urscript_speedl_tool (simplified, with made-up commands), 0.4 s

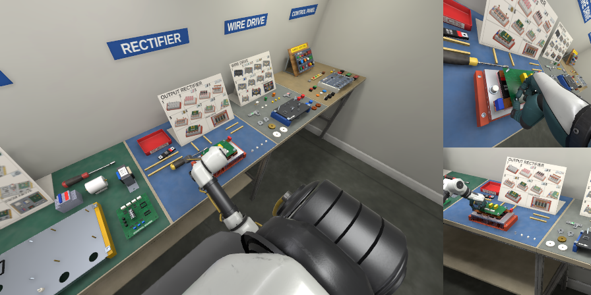R -34 617 452, 1 100 8, 0 -8 100, 1, tips 17 34 106, 19 56 107, 7 44 71, -10 40 63, -21 39 57. Base. Head -39 48. Camera 698, 0 74 67, 100 0 0

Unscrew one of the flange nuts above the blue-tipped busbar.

speedl(in_tool([0.001, 0.002, 0.001, -0.02, 0.14, -1.66]), a=5)
rq_move(255)
set_thumb([0.002, 0.005, 0.000])
set_index([0.001, -0.006, -0.001])
set_middle([0.000, 0.000, -0.009])
set_ring([0.000, 0.002, -0.009])
set_little([-0.001, 0.002, -0.009])
set_base([0.000, 0.000, 0.000])
set_head([0.00, 0.00])
